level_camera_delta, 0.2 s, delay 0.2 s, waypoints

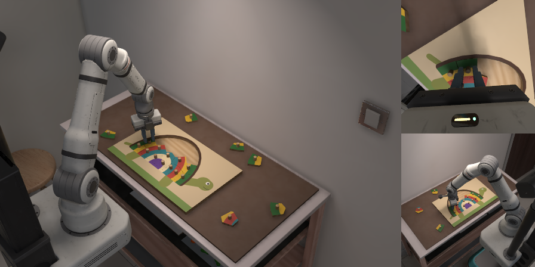R -246 1219 1443, 0 100 0, 93 0 37, 21. Base. Camera 2068, -2 64 77, 100 3 0

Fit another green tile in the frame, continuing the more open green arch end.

R537473537500532500504 B500500500
